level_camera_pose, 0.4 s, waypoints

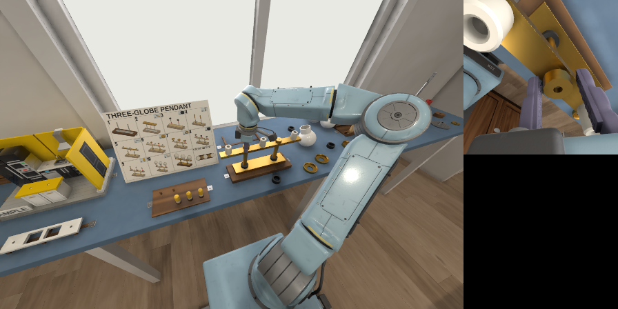R 57 411 464, 0 100 1, 15 -1 99, 36. Base. Camera 1430, 0 69 72, 100 0 0
R514603366500600501515499599036 B500500500

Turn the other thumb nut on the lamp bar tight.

R517603367500600500441499580037
